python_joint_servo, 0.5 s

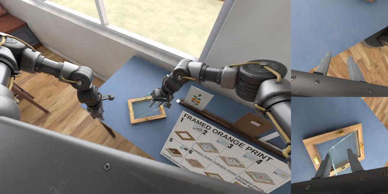R joints 78 1 -109 74 -50 10 138, 480 61 104, -18 37 -91, -41 82 41, 39. L joints 81 51 -124 121 -56 -25 91, 354 337 81, 0 0 -100, -90 -44 0, 40. Torso joints 862. Base. Camera 118 18 745, 53 14 -84, 26 -97 0
right.servo_j([1.359, 0.026, -1.911, 1.298, -0.872, 0.174, 2.406])
right.gripper.move(0.039)
left.servo_j([1.416, 0.883, -2.161, 2.112, -0.981, -0.431, 1.581])
left.gripper.move(0.040)
torso.move(0.862)
base.move(0.000, 0.000, 0.000)

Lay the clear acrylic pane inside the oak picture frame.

right.servo_j([1.269, 0.023, -1.959, 1.151, -0.818, 0.201, 2.280])
